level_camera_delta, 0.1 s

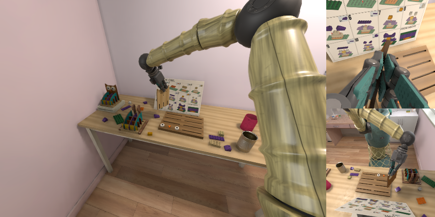R 7 296 739, 43 82 38, 67 0 -75, 6. Base. Head -8 33. Camera 570, 0 54 84, 100 0 0

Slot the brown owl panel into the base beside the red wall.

R482493497500481500494 B500500500
